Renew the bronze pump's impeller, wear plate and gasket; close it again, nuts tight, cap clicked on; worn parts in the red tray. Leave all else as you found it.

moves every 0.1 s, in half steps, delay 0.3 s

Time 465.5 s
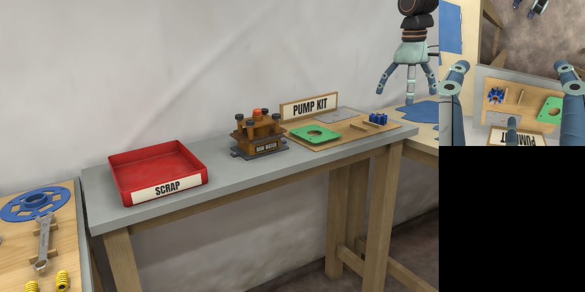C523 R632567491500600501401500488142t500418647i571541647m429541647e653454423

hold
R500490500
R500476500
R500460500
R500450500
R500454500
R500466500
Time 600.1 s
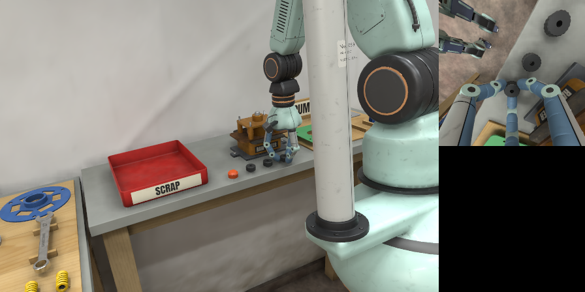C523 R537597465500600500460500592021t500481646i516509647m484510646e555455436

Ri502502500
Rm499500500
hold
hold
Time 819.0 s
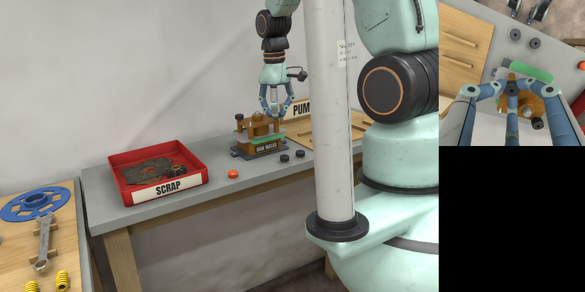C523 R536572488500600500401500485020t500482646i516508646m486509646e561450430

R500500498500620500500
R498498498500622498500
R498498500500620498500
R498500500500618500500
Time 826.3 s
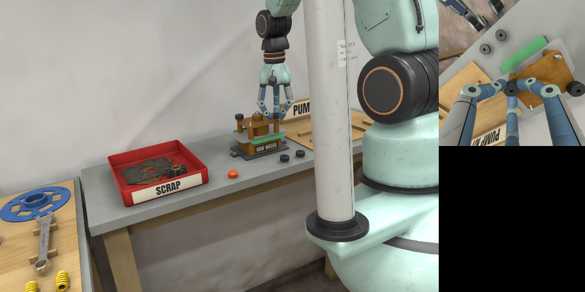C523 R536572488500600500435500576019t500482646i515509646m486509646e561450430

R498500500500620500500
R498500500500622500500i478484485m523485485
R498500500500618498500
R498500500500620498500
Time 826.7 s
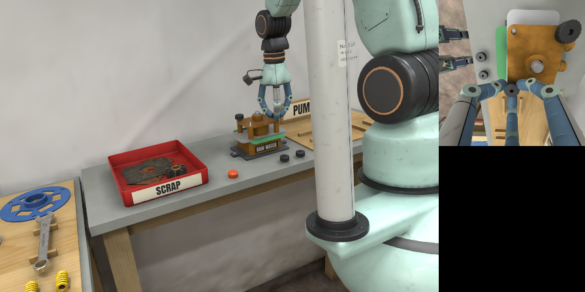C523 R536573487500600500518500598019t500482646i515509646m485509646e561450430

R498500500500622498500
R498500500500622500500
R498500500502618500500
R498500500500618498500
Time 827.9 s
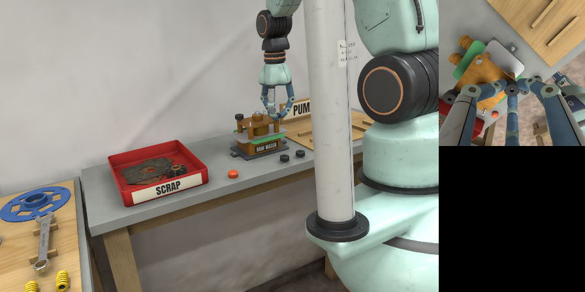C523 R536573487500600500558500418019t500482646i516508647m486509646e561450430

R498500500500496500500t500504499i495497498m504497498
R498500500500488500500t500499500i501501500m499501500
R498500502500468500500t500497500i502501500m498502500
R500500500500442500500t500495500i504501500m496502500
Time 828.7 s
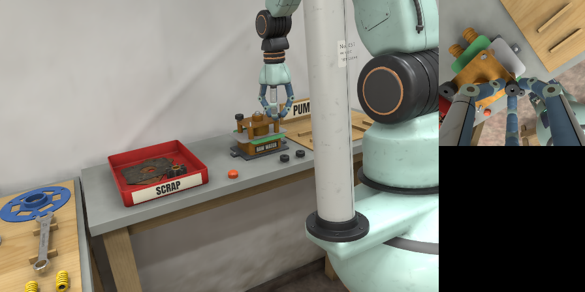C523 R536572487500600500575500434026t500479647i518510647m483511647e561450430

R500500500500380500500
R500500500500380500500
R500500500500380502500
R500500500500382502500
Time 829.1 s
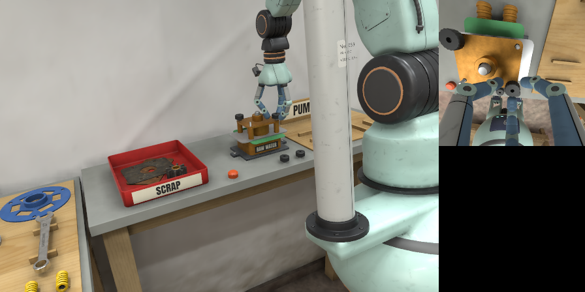C523 R536572487500600500599500512033t500476647i522512647m479512646e561450429

R500500500500380500500
R500500500500380500500
R500500500498380502500
R500500500498380502500
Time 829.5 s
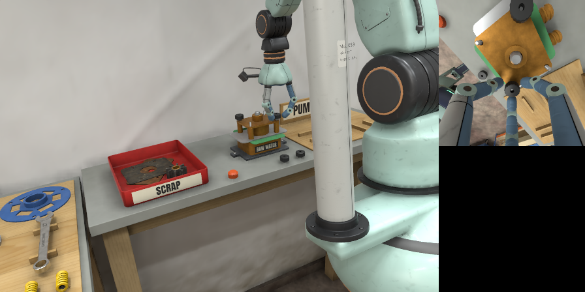C523 R536572487500600500553500585033t500476647i522512647m479512646e561450429

R500500500500382500500
R500500500500382500500
R500500500500380502500
R500500500500382502500
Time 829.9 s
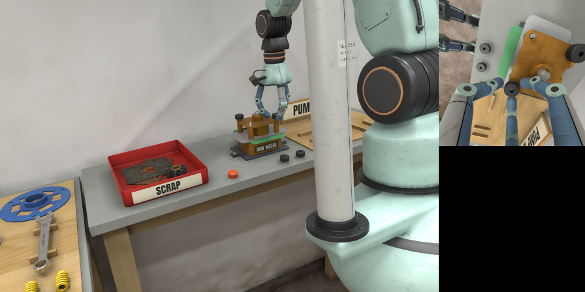C523 R536572487500600500466500594032t500476647i520512646m479512646e561450430

R500500500500382500500
R500500500500380500500
R500500500500380502500
R500500500500380502500
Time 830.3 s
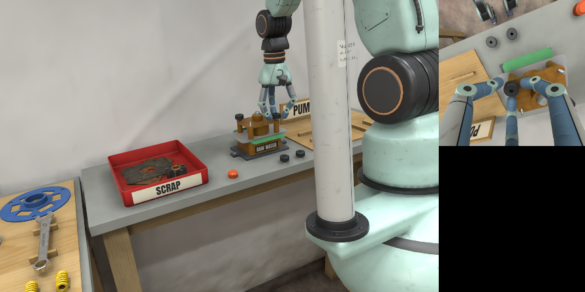C523 R536572487500600500405500532033t500476647i521512646m479512646e561450429

R500500500500380500500
R500500500500382500500
R500500500500380502500
R500500500500386502500
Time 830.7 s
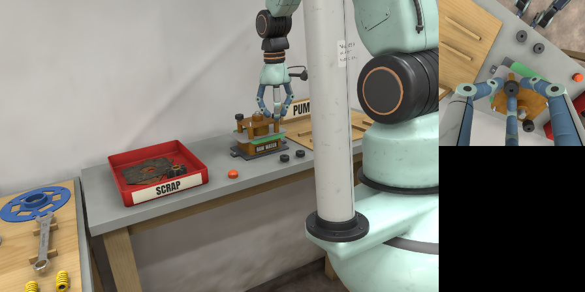C523 R536572487500600500416500446033t500476647i521512646m479512646e561450429

R500500500500412500500
R500500500500442500500
R500500500500470500500
R500500500500490500500
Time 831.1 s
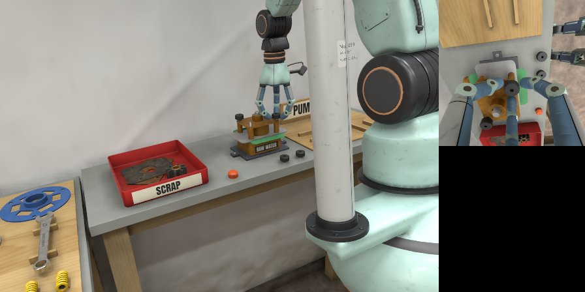C523 R536572487500600500487500401033t500476647i521512646m479512646e561450429

hold
hold
R500500500500502500500t500505500i496498500m504498500
R500500500500506500500
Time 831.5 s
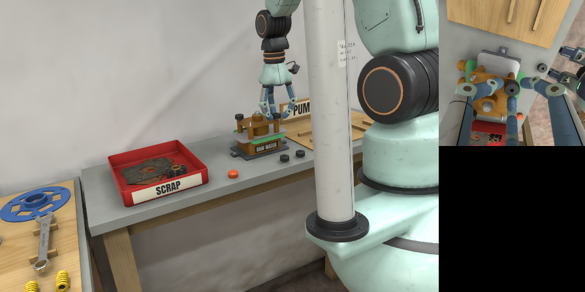C523 R536572487500600500515500401033t500476647i521512646m479512646e561450430

R500500500500522500500t500506500i496498500m504498500
R500500500500544500500t500506500i496497500m504498500
R500500500500576500500t500501500i501500500m504498500
R500500500500604500500m504498500
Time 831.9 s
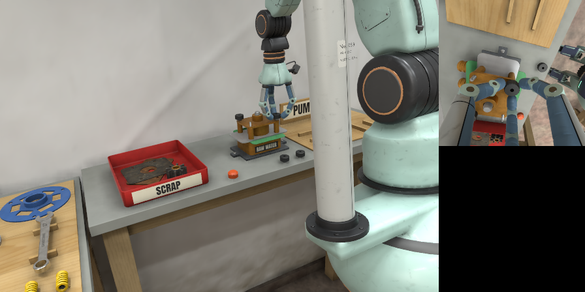C523 R536572487500600500511500401026t500480647i518511646m482511646e561450430

R500502498500616498500t500506497i494497497m504497498
R500502498500620498500t500515494i484492493m512492493
R500500500500620498500t500521490i477487487m520487487
R500500500500620500500t500523488i477487486m521486485
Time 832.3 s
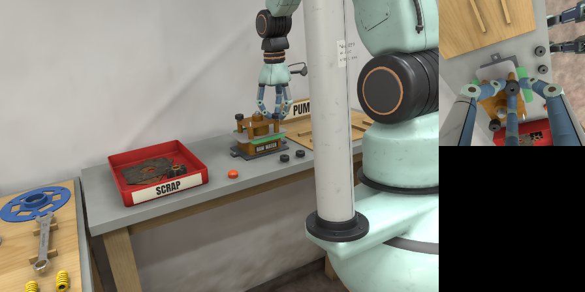C523 R536572487500600500451500413024t500480648i519510647m485510647e561450429

R500500498500620500500
R500500498500620498500t500521489
R498500498500620498500
R498498498500620500500
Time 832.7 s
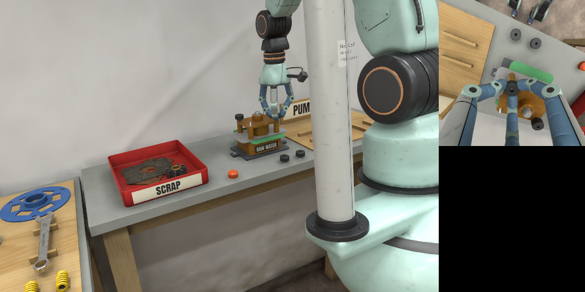C523 R536573488500600500401500484019t500482647i515509646m486509646e561450430

R498498498500620500500
R498500500500618500500i479486486m521485485
R498500500500620498500
R498498500500620498500
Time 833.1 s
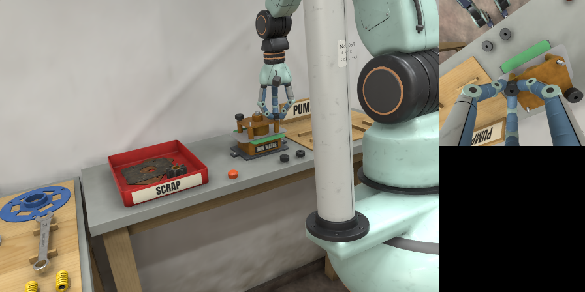C523 R536573487500600500426500567019t500482647i515509646m485509646e561450430

R498500500500618500500
R498500500500622500500
R498498500500620500500i480485486
R498500500500620498500
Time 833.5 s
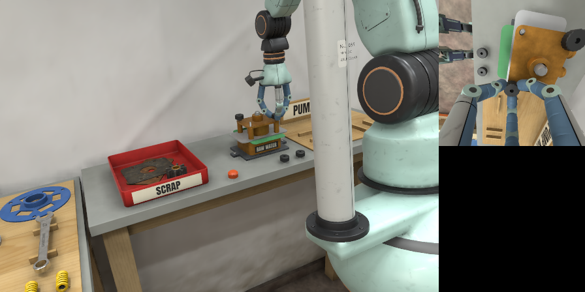C523 R536573487501600500506500600019t500482647i515509646m485509646e561451430

R498500500500620498500
R498498500502620498500
R498500500502620498500
R498500500500618500500
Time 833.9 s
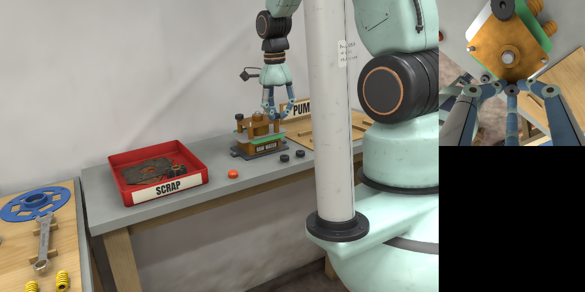C523 R536573487500600499582500558019t500483647i515509646m485509646e561451430

R498500500500620500500
R498500500500616498500i479485486m520484485
R498500500500600498500
R498500500500574500500
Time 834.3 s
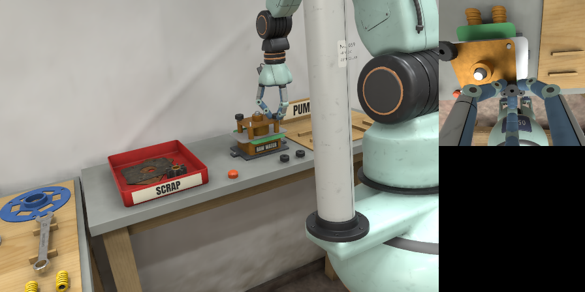C523 R536573487500600500596500472019t500483647i516509646m486509646e561451430

R500500500500542500500
Rm519484486
hold
hold
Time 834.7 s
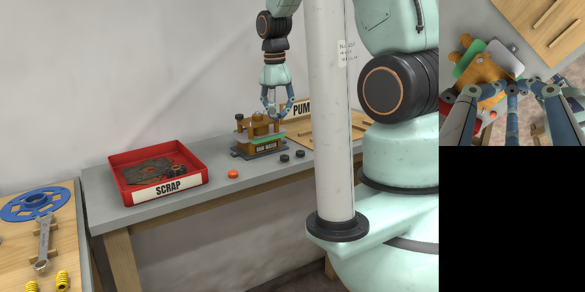C523 R536573487499600500559500419019t500482647i516509646m486509646e561450430

R498500500500496500500t500511495i489492494m510491494
R498500500500488500500t500501500i500500501m501500500
R500500500500468500500t500498500i502501500m498501500
R500500500500442500500t500496500i503501500m497502500
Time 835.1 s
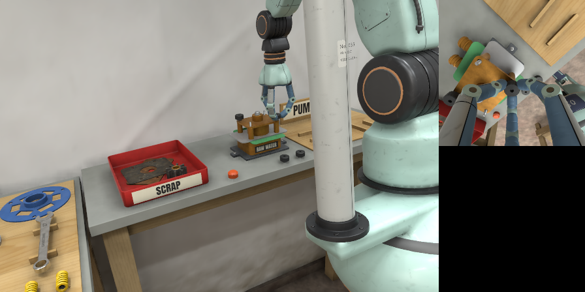C523 R536573487500600500557500418019t500482647i516509646m486509646e561450430

R500500500500414502500t500494499i505502499m495502499
R500500500498392502500t500494499i506502500m495503500
R500500500500384500500t500497499i504502500
R500500502500380500500i501501501m498501501
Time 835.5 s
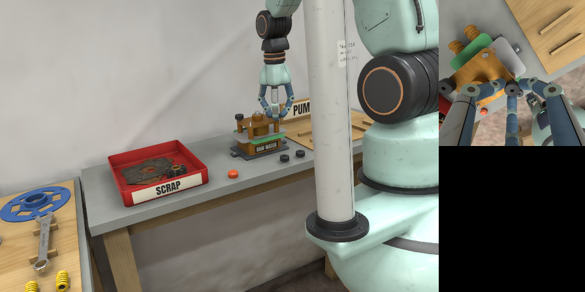C523 R536573487500600500580500441025t500479647i518511646m483510646e561450430

R500500500500382502500
R500500500500380502500
R500500500500380502500t500501501
R500500500500382500500
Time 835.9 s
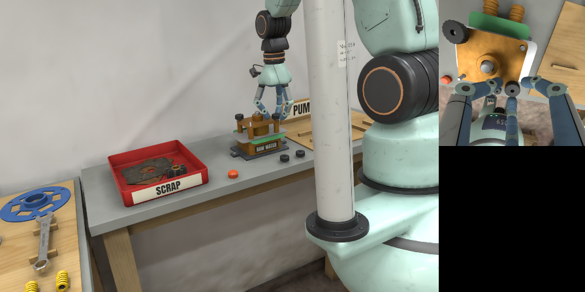C523 R536573487500600500597500522035t500475646i523513646m479513646e561451430

R500500500500380500500
R500500500500380502500
R500500500500378502500
R500500500500380500500
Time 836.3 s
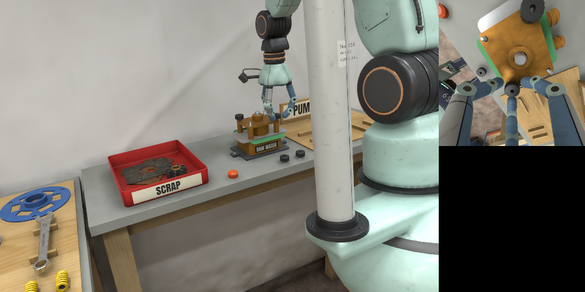C523 R536573487500600500544500590034t500476647i522513647m479513647e561451430

R500500500500382500500
R498500500500382500500
R500500500500382500500
R500500500498380500500
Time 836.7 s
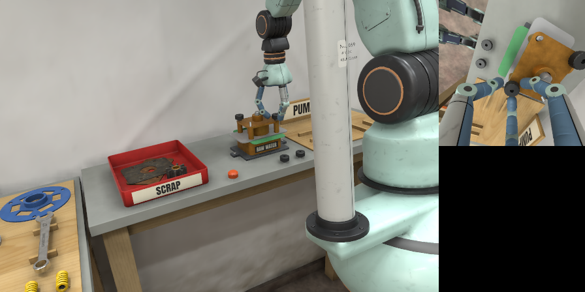C523 R536573487500600500456500590033t500476647i521513647m479513647e561450430

R500500500498380502500
R500500500500380502500
R500500500500380502500
R500500500500380500500
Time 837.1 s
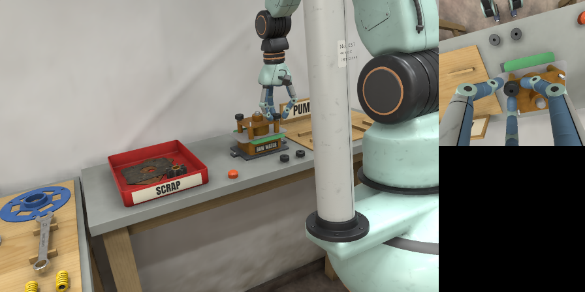C523 R536573487500600500402500522033t500476647i521513647m479513647e561450430

R500500500500380500500
R500500500500380502500
R500500500500382502500
R500500500500386502500
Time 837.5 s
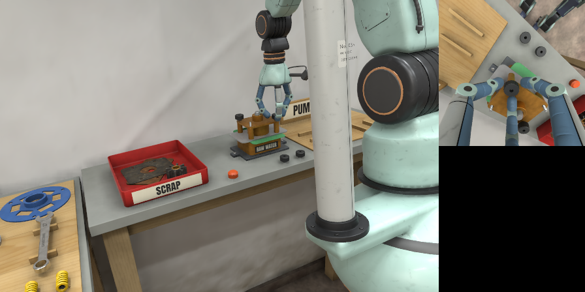C523 R536573487500600500422500437033t500476647i521513647m479512647e561451430

R500500500500412500500
R500500500502440500500
R500500500502470500500
R500500500500492500500
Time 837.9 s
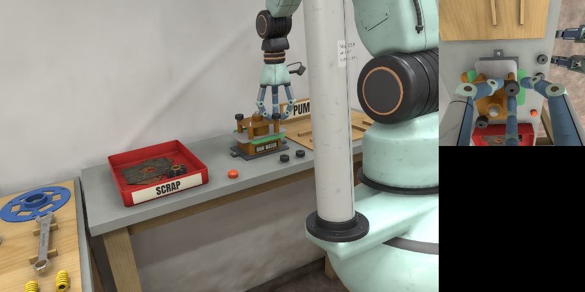C523 R536573487500600500496500400033t500476647i521513647m479512647e561451430

hold
hold
R500500500500502500500t500506500i496497500m504498500
R500500500500506500500
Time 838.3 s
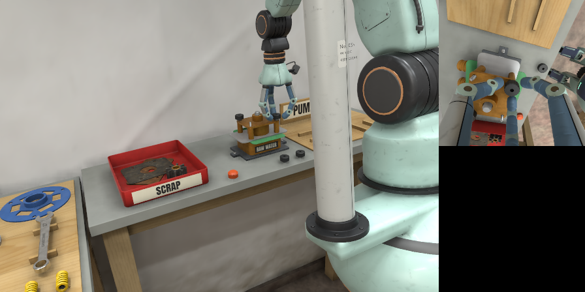C523 R536573487500600500515500401033t500476647i521513647m479512647e561450430

R500500500500522500500t500506500i495497500m504498500
R500500500500544500500t500506500i495497500m504497500
R500500498500576500500t500501499i499500500m504497500
R500500498500604500500m504497500
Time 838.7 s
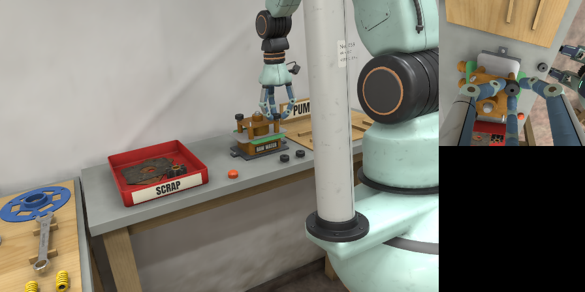C523 R536573487500600500511500401025t500480647i518510647m482511647e561450430

R500500498500616498500t500507496i492496496m505497497
R500500500500618498500t500516493i483491491m514493492
R500500500500620500500t500523489i476487485m522488485
R500500498500622500500t500523489i475486485m523487485
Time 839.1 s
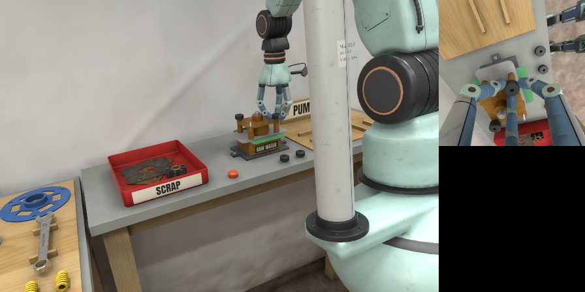C523 R536573487500600500451500413023t500480647i518510647m484509647e562450429

R498500498500620500500i476486485
R498500498500620498500t500521489
R498500498500618498500
R498500500500618500500
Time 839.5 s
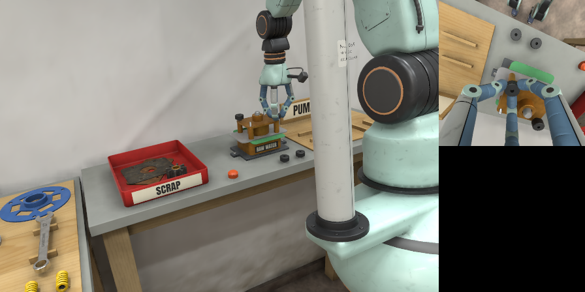C523 R536573487500600501401500485019t500483647i516509646m485509646e561450430

R498498500500620500500
R498498500500620500500i478485485
R498500500500620500500
R498500500500620500500
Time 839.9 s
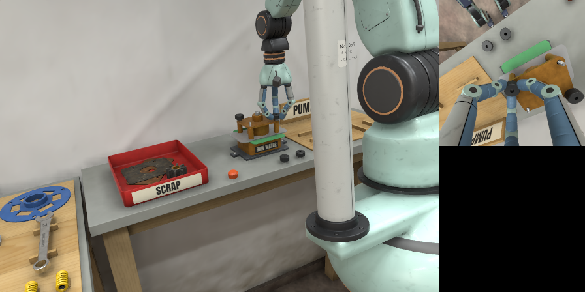C523 R536573487500600500426500567019t500483647i515509646m485508646e561450430

R498498500500618500500
R498498500500618498500
R498500500500620498500
R498500500500622500500
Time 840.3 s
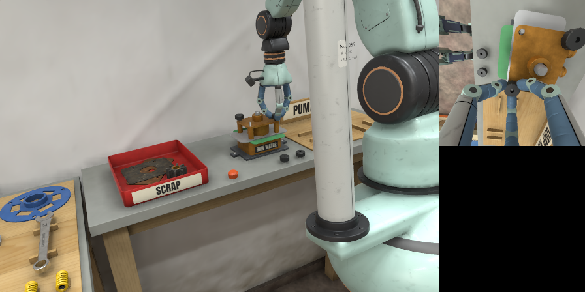C523 R536573487500600500507500600019t500483647i515509646m485509646e561451430

R498498500502620500500
R498498500500620498500
R498500500500620498500
R500500502500618498500
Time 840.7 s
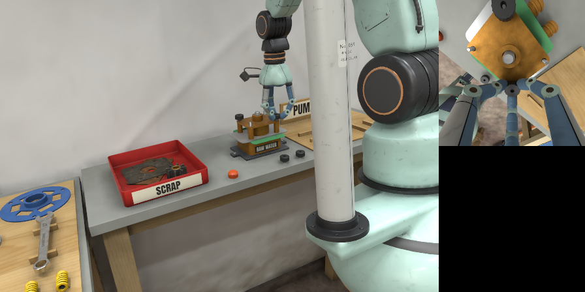C523 R536573487500600499582500557019t500483647i516509646m485509646e561451430

R500498502500620498500i475487485m520483485
R500500502500616500500
R500500500500598500500i472494486m517479485
R502498500500576498500i471496486m515476486
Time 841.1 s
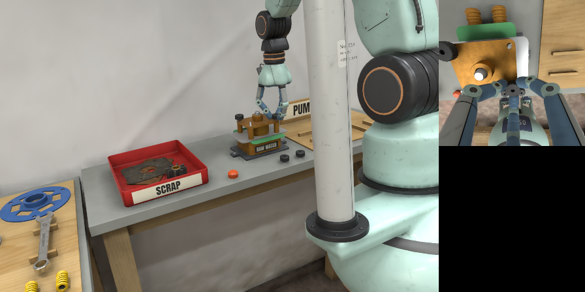C523 R536573487500600500596500472020t500484647i519504646m488512646e561451430

R502498500500544498500i470497485m513475486
R500500500500474502500
R500500500500462502500i469498485m512474486
R500500500
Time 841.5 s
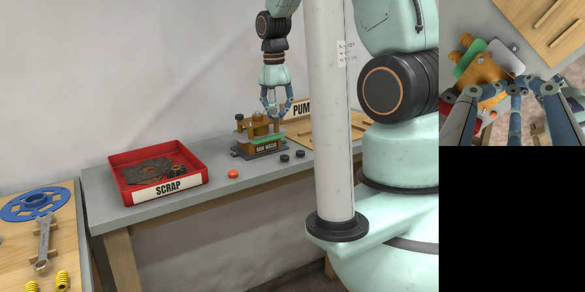C523 R535573487500600500559500419019t500484646i520502646m490514645e561451430

Rt501520490m515475485
hold
hold
R498500498500504500500t501520489i470497484m515475484
R498500498500510498500
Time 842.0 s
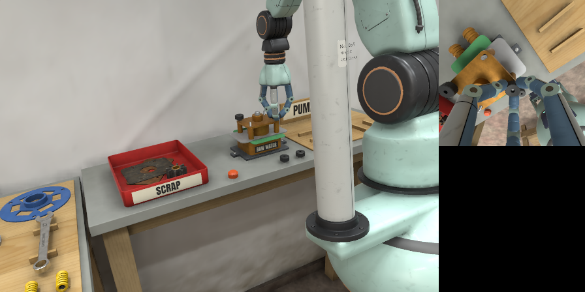C523 R536573487499600500571501429019t500484647i518505646m487511646e561451430

R500500498500516498500
R500500498500516500500t501520489i469498484m515475484
hold
hold
Rt501515493i476495489m515482488
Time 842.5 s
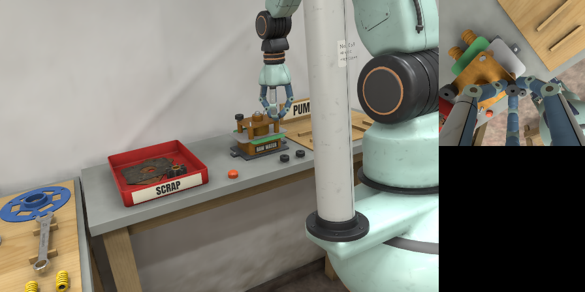C523 R536573487500600500566500425019t500484647i518505646m486510646e561451430

Rt500505498i492499497m505493497
Rt500499500i501500500m500501500
Rt500497500i502502500m497502500
Rt500496500i503503500m495502500
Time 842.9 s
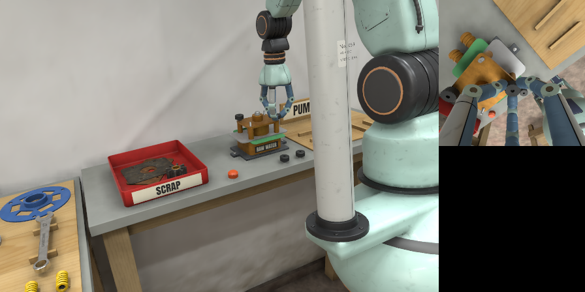C523 R536573487499600500564501423019t500483647i518506646m486510646e561450430

Rt500492499i504507499m491503500
Ri504507499m494502500
Rt500496500i501505500
Rt500499500
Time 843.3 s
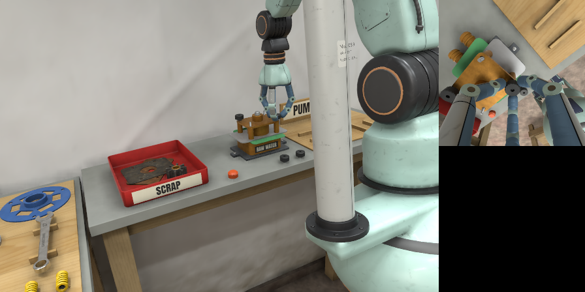C523 R536573487500600500564500423027t500479647i521507647m483512646e561450430

hold
R500496500
R500478500
R500460498500498500500
R501456494500480500500
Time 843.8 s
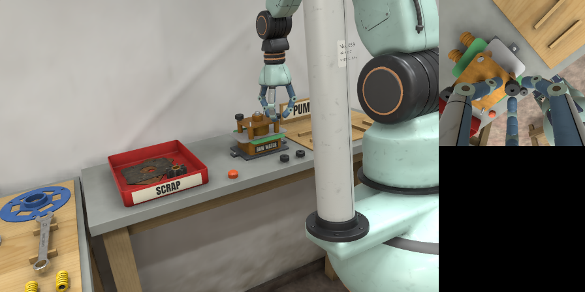C523 R536573487500600500563500423036t500474647i523513646m478514646e561450430

R499462488500458500500
R500476482500432500500
R503492476500412500500
R503500474500402500500
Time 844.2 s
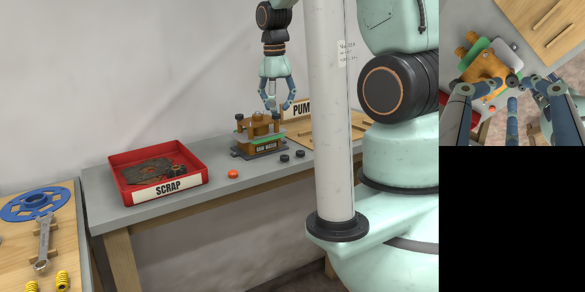C523 R536566486500600500568500427036t500474646i523513646m478514646e563448425

R503502472498398500500
R501500472498396500500
R501500472500394502500
R503500472500392502500
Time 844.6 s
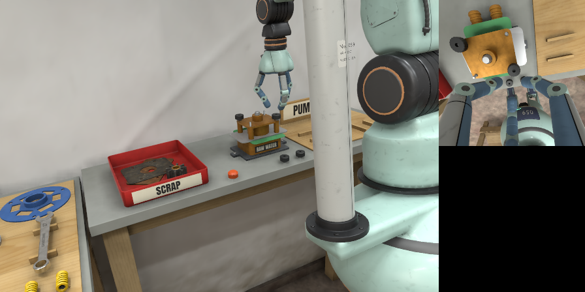C523 R536563482500600501598500479036t500474646i523513646m478514646e565446420

R503500472500394500500
R503500472500396500500
R501500474500396502500
R503508472498396502500
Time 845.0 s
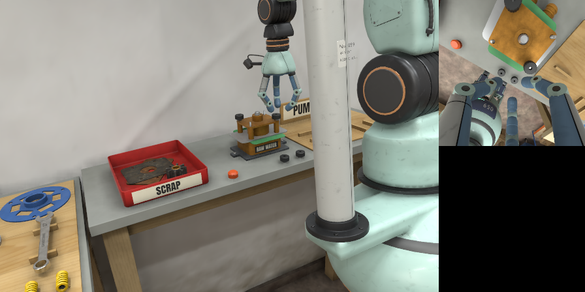C523 R536563476500600500583500556036t500474646i523513646m478514646e567445416

R503520474498400500500
R503544476500410500500
R502566480500426500500
R501580488500450500500
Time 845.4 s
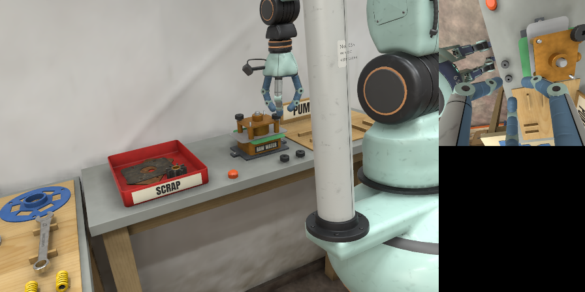C523 R537564469500600500520500598036t500474646i523513646m478514646e568444412

R501580494500472500500
R500566496
R500542498
R500522498
